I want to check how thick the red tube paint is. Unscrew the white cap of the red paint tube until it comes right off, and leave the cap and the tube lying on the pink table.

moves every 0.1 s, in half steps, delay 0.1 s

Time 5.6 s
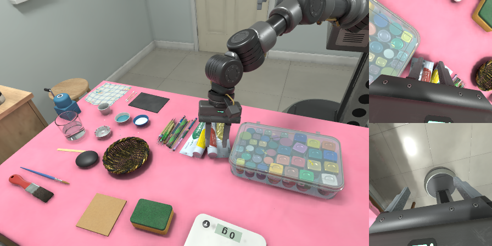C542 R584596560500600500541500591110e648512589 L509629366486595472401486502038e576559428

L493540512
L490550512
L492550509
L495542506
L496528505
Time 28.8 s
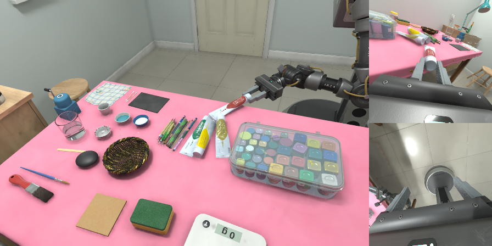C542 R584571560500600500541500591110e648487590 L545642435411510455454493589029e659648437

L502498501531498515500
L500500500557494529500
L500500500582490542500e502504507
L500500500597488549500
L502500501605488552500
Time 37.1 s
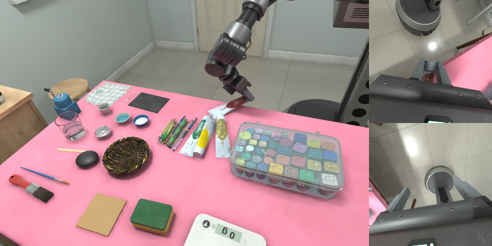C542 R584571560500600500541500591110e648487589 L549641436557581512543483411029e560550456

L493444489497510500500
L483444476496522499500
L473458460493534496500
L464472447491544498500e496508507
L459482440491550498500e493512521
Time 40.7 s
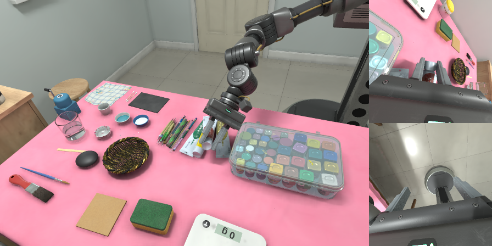C542 R584571560500600500541500591110e648487589 L503629365446560441418447522029e561589466

L505520497510496482500
L507530495515494476500
L507534495516492471500
L508534496516492471500
L508530496514494470500
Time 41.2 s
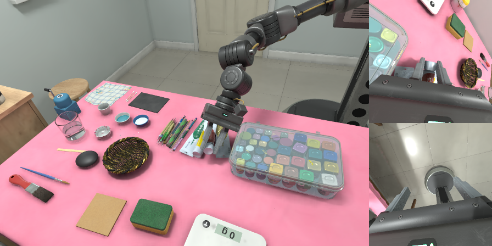C542 R584571560500600500541500591110e648487590 L504635364461574446409461512029e562583454

L508526496511496470500
L507520498507498475500
L506512499506500484500
L507514498503500487500e528470435
L504516498502500488500e535476433
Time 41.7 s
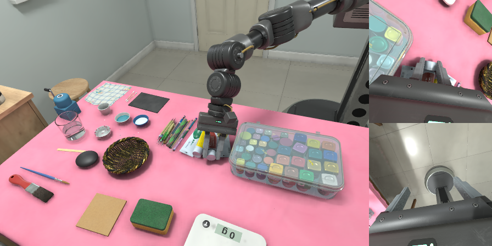C542 R584571560500600500541500591110e648487590 L506641363479585452402479507029e567574435

L497504500502502488500e535484435
L494498501503502490500
L499500502503500490500
L503504505504498493500
hold
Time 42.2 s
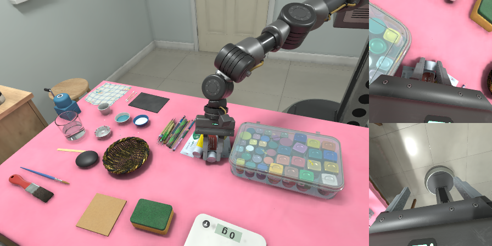C542 R584571560500600500541500591110e648487590 L506642363487588454401489507029e572572426

hold
hold
L500494500502500501500
L497486500502502504500e490482510
L494476501500502510500e474470538
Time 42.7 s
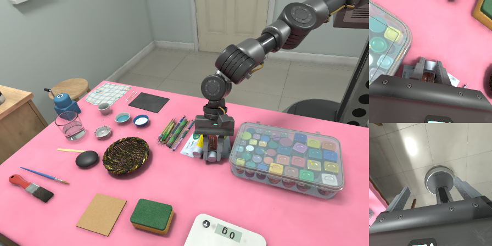C542 R584571560500600500541500591110e648487589 L506642363487588455401489507029e572571427

L492466504500502518500e458464567
L489458504498500527500
L489456501495500535500
L490464500492502538500
L492474501491504536500e474514572
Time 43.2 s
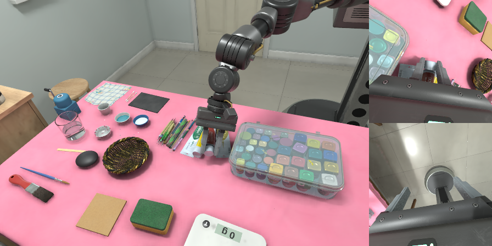C542 R584571561500600500541500591110e648487589 L503634364468583454405469509029e562565447

L492482501491504536500e482520563
L492486504489506535500e487524554
L495490503483506530500e489522551
L498492506479504522500
L501496506479502513500
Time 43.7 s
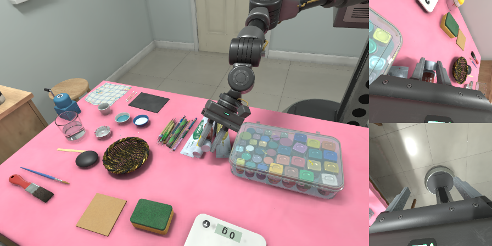C542 R584571560500600500541500591110e648487589 L502630364444565448419445518029e558570460

L501496506484500507500
L500498503490500502500
hold
hold
hold
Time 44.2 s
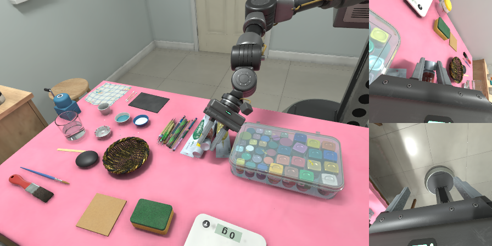C542 R584571560500600500541500591110e648487590 L501629365441557442421443524029e558573465

hold
L503504500504498495500
L503512500506496489500
L503520497510496482500
L504528495512494476500
L507530495514494470500
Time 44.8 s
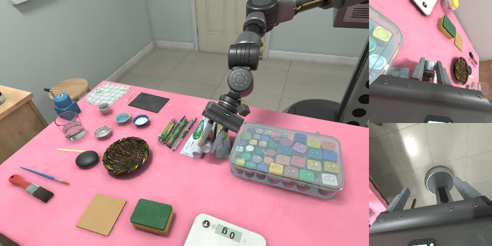C542 R584571560500600500541500591110e648487590 L502633364450566444415451518029e559573461

L508530496515492469500
L510528498515492469500
L511526499515492469500
L513526500514492467500
L513526500511494468500e546496387
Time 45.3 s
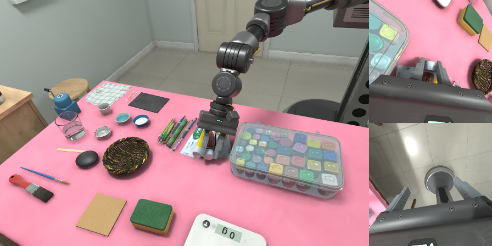C542 R584571561500600500541500591110e648487590 L505640363474583450404475507029e563570443

L510522500509496474500e552504395
L506506499506496484500e546512422
L504498501504498493500
hold
hold
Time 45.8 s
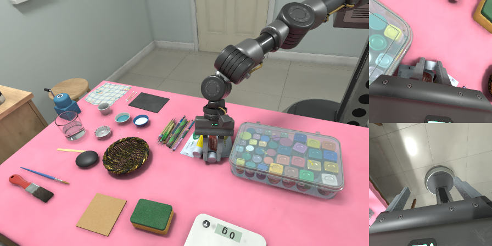C542 R584571560500600500541500591110e648487590 L506643363487588453401488504029e572572427

hold
L500498500
hold
hold
hold
L500502500494500501500
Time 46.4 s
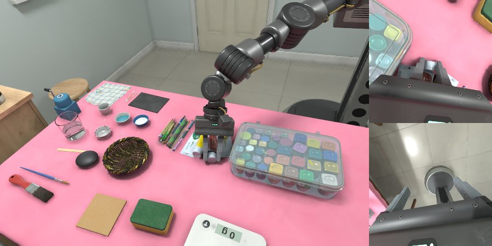C542 R584571560500600500541500591110e648487589 L506643363487588453401488504029e572572427

L501500498490500500500e480498530
L501496493489500501500
L499498486490498502500
L497500482
L494500479497500503500
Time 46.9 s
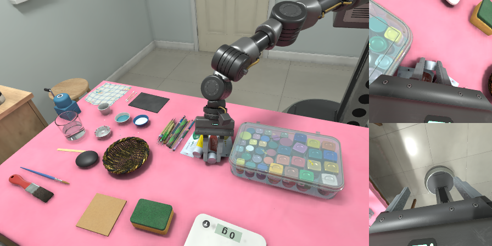C542 R584571561500600500541500591110e648487590 L506643361487584447401487505029e570572430

L491498477499502504500
L488498480499502504500
L489498485500500503500
L490498490
hold
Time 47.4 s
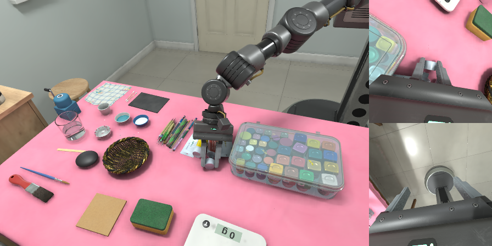C542 R584571560500600500541500591110e648487590 L503643357484583447401485505029e573576425

L500500497499500502500
hold
hold
hold
hold
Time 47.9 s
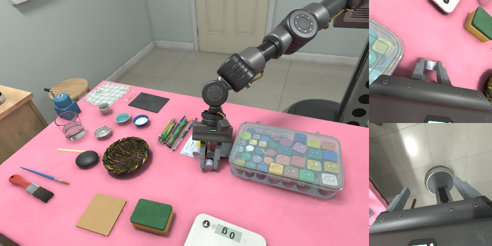C542 R584571560500600500541500591110e648487590 L503643356484583447401484505029e574576425

L500500500500500500510e495496503
Le495496506
hold
hold
hold
L500492503
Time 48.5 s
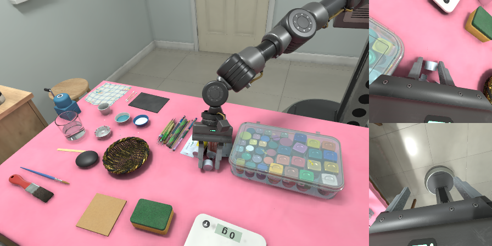C542 R584571560500600500541500591110e648487589 L503643356484583447401484505039e573575426

L500484503
L499470507
L500456513
L498438527
L497426539
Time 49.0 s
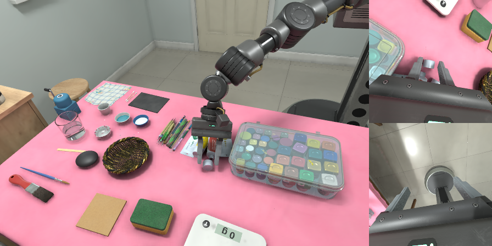C542 R584571560500600500541500591110e648487589 L503636358484583447401484505039e569567431

L495416547
L495414550
L495416550
L496422546
L497440539
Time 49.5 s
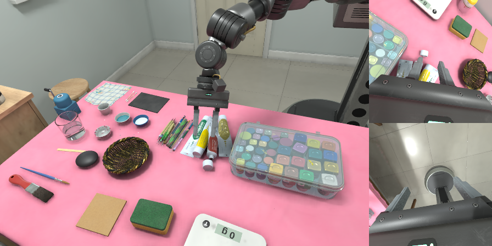C542 R584571560500600500541500591110e648487589 L501616370483583447401484505039e562551448

L497462526
L498482512
L500494503
hold
hold
